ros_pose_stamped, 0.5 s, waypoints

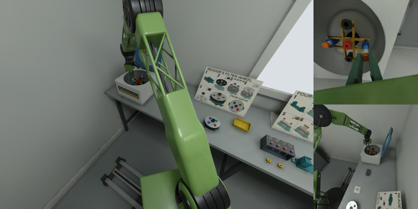R 936 199 196, -1 0 -100, -91 41 1, 17. Base. Head -12 46. Camera 19 178 794, 68 -14 -72, -21 -98 0
pose: {position: {x: 0.9355, y: 0.1986, z: 0.1963}, orientation: {x: 0.545, y: -0.838, z: -0.003, w: 0.001}}
gripper: {position: 0.0168}
base: {forward: 0.0000, left: 0.0000, turn_left: 0.000}
head: {pan: -0.209, tilt: 0.804}

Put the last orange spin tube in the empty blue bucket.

pose: {position: {x: 0.9358, y: 0.1987, z: 0.1510}, orientation: {x: 0.545, y: -0.838, z: -0.002, w: 0.001}}
gripper: {position: 0.0089}
base: {forward: 0.0000, left: 0.0002, turn_left: 0.000}
head: {pan: -0.206, tilt: 0.802}
